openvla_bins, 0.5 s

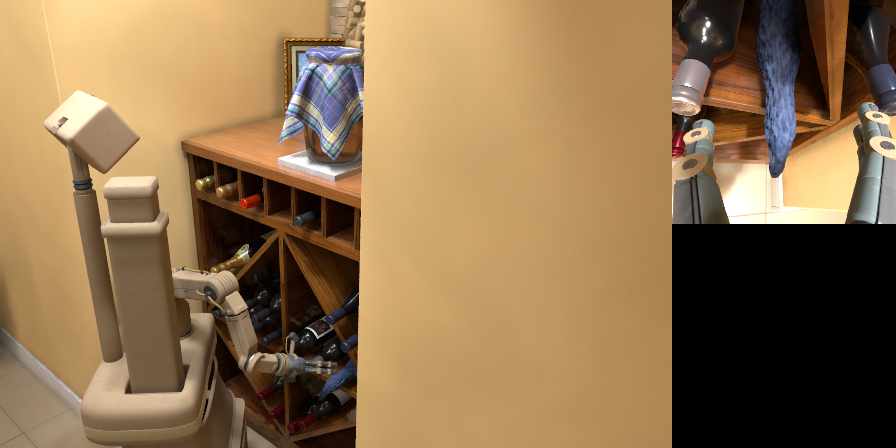R -49 413 1717, 76 22 61, 65 -17 -74, 106, tips 0 -64 122, 10 63 123, -10 63 123. Camera 1603, 0 -92 -40

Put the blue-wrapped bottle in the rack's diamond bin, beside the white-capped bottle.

122 127 119 128 128 128 255 128 128 128 128 128 128 128 128 128
